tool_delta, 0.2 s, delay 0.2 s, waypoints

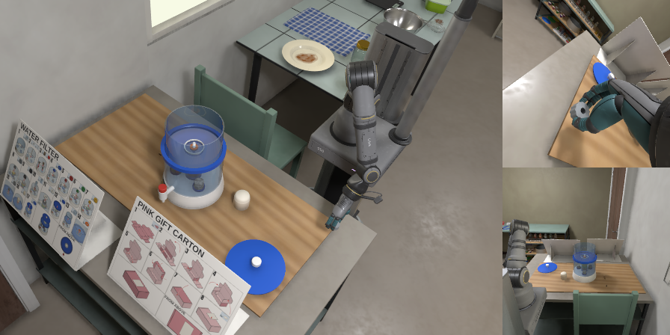R 429 1233 851, 0 100 0, -74 0 -68, 26, tips 13 20 104, 20 58 105, 5 58 105. Base. Camera 1317, 9 75 66, 99 -11 0

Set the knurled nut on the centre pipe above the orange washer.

R444529459500500509485t501509498i499495499m500495498 B500500500
